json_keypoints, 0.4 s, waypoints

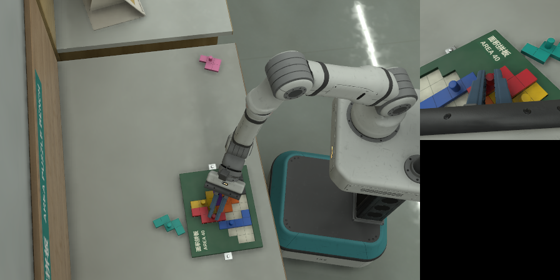R 500 338 40, 19 81 -56, 97 -23 0, 11. Base. Camera 540 852 1676, 0 -42 -91, -99 -13 6
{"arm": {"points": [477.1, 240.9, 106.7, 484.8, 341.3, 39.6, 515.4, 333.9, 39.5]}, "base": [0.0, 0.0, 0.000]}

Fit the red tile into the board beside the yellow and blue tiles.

{"arm": {"points": [476.4, 240.7, 99.2, 486.1, 340.6, 32.0, 512.8, 334.2, 32.0]}, "base": [0.1, 0.0, 0.000]}
